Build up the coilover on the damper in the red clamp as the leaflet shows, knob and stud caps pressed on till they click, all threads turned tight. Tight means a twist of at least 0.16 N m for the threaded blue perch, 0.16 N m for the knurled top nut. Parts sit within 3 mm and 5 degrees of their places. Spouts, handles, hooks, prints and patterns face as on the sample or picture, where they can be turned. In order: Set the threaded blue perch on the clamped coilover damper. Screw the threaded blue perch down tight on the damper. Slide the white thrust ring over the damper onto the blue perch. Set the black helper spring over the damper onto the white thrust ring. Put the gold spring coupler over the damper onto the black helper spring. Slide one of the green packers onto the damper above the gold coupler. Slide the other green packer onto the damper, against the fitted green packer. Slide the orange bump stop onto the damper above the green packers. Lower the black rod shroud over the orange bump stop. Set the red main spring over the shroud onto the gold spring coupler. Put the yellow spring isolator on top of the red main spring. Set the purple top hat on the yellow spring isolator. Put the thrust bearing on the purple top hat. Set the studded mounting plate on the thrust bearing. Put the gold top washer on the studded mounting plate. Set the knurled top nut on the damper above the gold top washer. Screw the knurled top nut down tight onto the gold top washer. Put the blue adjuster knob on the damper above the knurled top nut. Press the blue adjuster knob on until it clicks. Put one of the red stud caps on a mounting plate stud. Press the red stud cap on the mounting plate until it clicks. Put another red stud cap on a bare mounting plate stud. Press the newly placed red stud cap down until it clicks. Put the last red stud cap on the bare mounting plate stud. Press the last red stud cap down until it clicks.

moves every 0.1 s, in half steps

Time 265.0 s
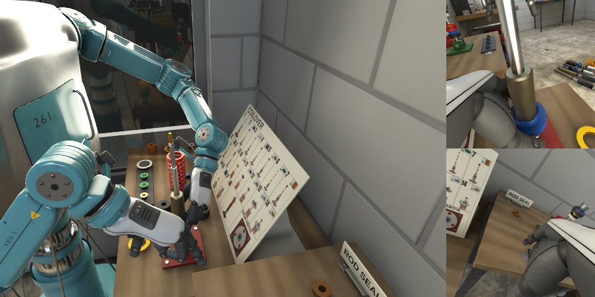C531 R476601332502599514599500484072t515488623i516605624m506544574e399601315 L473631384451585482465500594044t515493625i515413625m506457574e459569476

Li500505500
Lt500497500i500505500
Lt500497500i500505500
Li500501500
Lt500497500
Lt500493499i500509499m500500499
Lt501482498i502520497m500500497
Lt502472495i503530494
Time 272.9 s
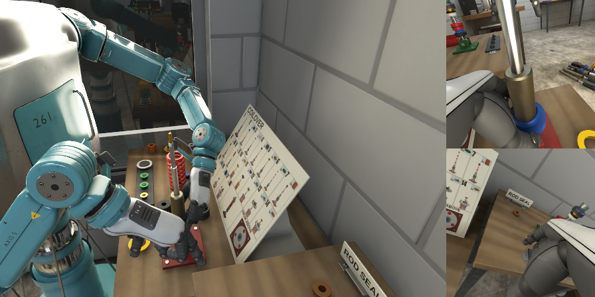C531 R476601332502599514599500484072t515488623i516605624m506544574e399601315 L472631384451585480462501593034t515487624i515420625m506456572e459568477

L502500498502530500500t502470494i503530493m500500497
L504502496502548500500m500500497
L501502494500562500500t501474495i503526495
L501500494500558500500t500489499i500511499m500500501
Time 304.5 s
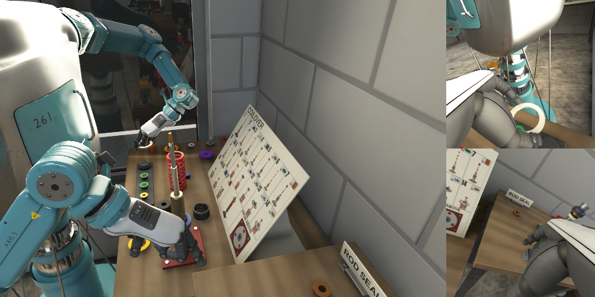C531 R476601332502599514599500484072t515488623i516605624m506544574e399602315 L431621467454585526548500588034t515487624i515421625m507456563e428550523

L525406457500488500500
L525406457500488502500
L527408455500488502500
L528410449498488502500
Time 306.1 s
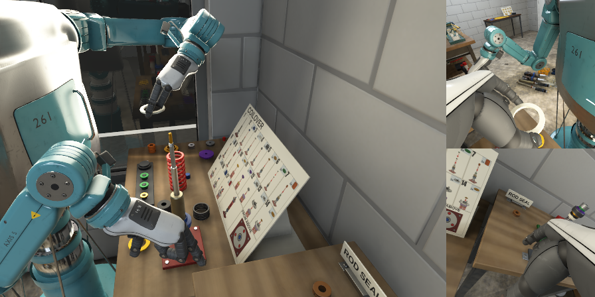C531 R476601332502599514599500484072t515488623i516605624m506544574e399601315 L459565407447585503506500600034t515487624i515421625m507456563e461538496

L548482410500480500500
L550488412500480498500
L551494418500480498500
L546498428500482498500
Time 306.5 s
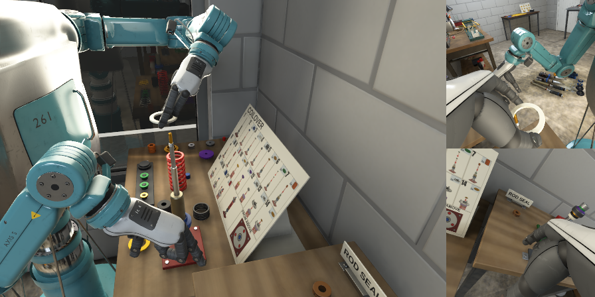C531 R476601332502599513599500484072t515488623i516605624m506544574e399601315 L469562388447585496492499600034t515487624i515421625m507456563e468536481

L531512452498488498500
L516526478
L506522495
Lt500486498m500499499
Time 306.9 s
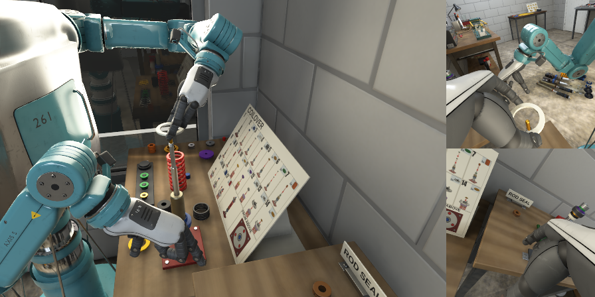C531 R476601333502599514599500484072t515488623i516605624m506544574e399601315 L473566383447585494489500599034t515487624i515421625m507456563e469537475

L500502500
hold
hold
L498514500
L496530500
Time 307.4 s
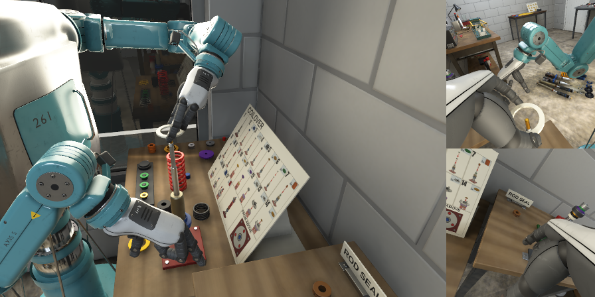C531 R476601332502599514599500484072t515488623i516605624m506544574e399601315 L472568383448585494489500599034t515487624i515421625m507455563e469538476

L498550500e496518504
L500566500
L500578500
L500582500
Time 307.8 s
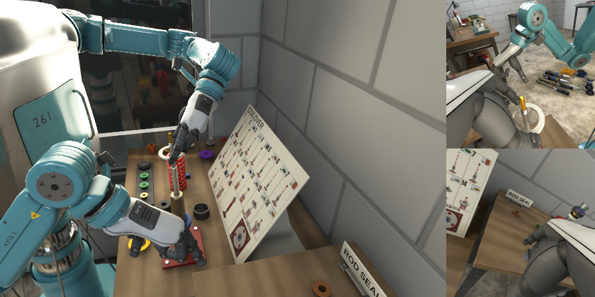C531 R476601332502599514599500484072t515488623i516605624m506544574e398601315 L472582383447585494489500599034t515487624i515421625m507455563e468544476

L500584500
L500584500
L500584500e491536493
L500584500e491534493
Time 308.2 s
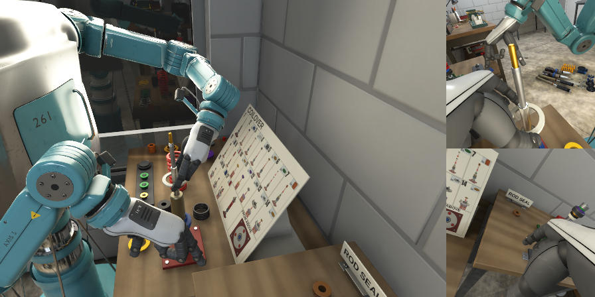C531 R476601332502599514599500484072t515488623i516605624m506544574e398601315 L472600383447585494489500599034t515487624i515421625m507455563e466553475

L500584500
L498584500
L500582500
L500578500
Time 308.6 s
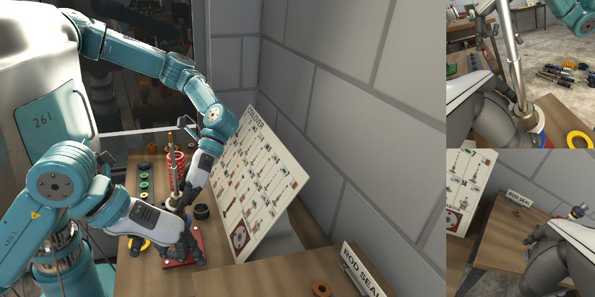C531 R476601332502599514599500484072t515488623i516605624m506544574e399601315 L472618383447585494489500599034t515487624i515421625m507455563e464562472

L500562500
L500544500
L500524500
hold
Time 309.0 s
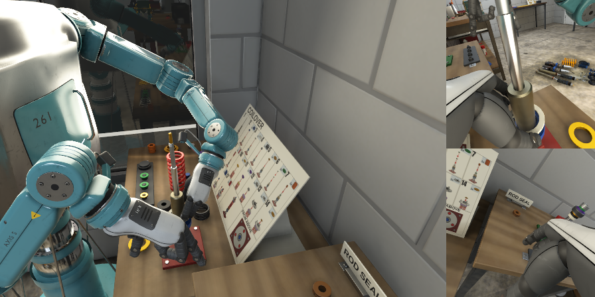C531 R476601332502599514599500484072t515488623i516605624m506544574e399601315 L472626383447585494489500599034t515487624i515421625m507455563e461568469

hold
hold
L502504500
L502510500
L502514500
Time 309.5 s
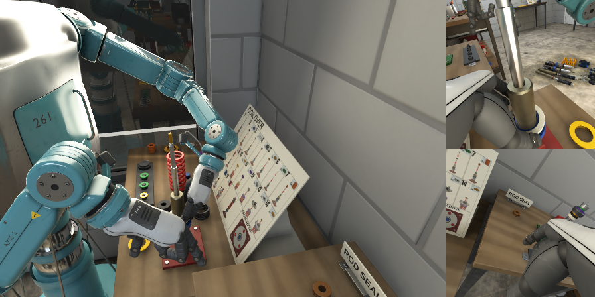C531 R476601332502599514599500484072t515488623i516605624m506544574e399601315 L472627383448585494489500599034t515487624i515421625m507455563e461568469

L500512500t500490499i501511499e501500494
L500508500t500497500i500504500
Lt500501500i500499500
Lt500501500i500499500
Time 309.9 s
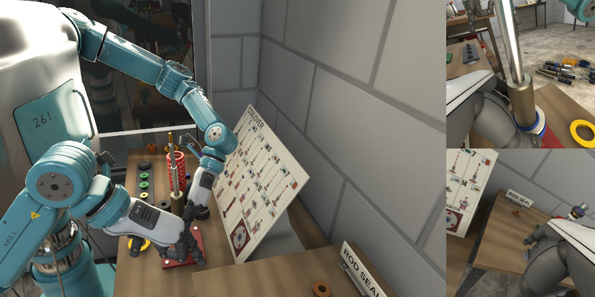C531 R476601332502599514599500484072t515488623i516605624m506544574e398601315 L472628383448585494489501599036t515488624i515420625m507455563e461568468

Lt500501500i500498500
Lt500502500i500498500
Lt500505500i500494500m500501502
Lt500506500m500501505
